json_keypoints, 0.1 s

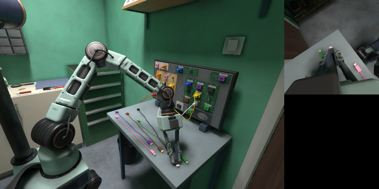R 392 -313 27, -22 -44 -87, -89 45 0, 17. Base. Camera -14 -516 488, 65 67 -37, 72 -69 2
{"arm": {"points": [418.9, -260.2, 130.9, 408.8, -321.8, 26.7, 375.9, -305.1, 26.6]}, "base": [0.0, 0.0, 0.000]}

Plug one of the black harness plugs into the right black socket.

{"arm": {"points": [421.5, -259.1, 136.4, 404.9, -317.2, 32.2, 386.9, -308.5, 32.2]}, "base": [0.1, 0.0, 0.000]}
